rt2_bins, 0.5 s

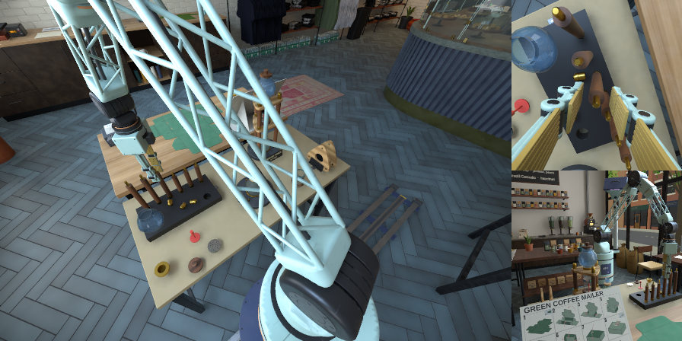R 746 182 948, 0 0 -100, 86 -50 0, 44. Base. Camera 42 163 1581, 53 -40 -75, -60 -80 0

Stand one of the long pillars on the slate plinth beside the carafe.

0 128 128 120 128 128 128 191 128 128 128
